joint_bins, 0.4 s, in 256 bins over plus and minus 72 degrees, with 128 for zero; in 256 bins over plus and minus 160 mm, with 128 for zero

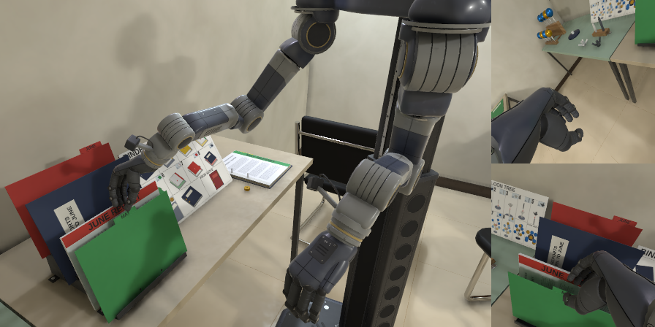R joints 13 41 -54 70 -5 -73 99, 645 -108 253, 32 27 -91, 64 -77 0, 22, tips 15 29 125, 21 65 125, 4 65 125, -12 66 122, -28 68 109. L joints 56 -19 -23 125 6 -72 -22, 350 303 243, 0 0 -100, -97 -25 0, 20, tips 15 -29 124, 21 -64 126, 4 -64 125, -12 -65 122, -28 -67 109. Torso joints 761. Base. Camera 586 667 739, -29 -84 -47, -94 33 -1

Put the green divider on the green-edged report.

125 123 127 119 123 137 134 56 128 128 128 128 128 128 128 128 128 128 128 128 128 127 128 128 128 127 128 127 128 129 52 128 128 128 128 128 128 128 128 128 128 128 128 128 128 128 128 128 128 128
